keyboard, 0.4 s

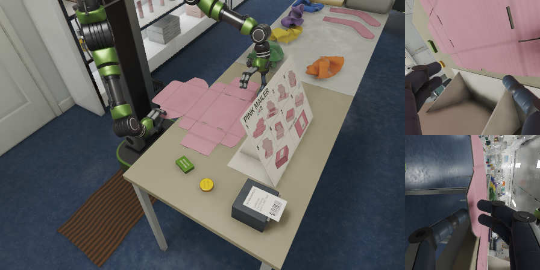R -225 834 906, 51 21 84, 11 -98 18, 12, tips 0 -14 144, 12 15 145, -12 15 145. L 178 743 957, -40 64 -65, 71 67 22, 88, tips 0 53 145, 12 -52 147, -12 -52 147. Base. Camera 1597, -4 73 68, 100 5 0

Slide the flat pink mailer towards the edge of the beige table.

R> d1 r1 w2 z8 thumb 0 2 0 index 0 -2 0 middle 0 -3 0 L> x1
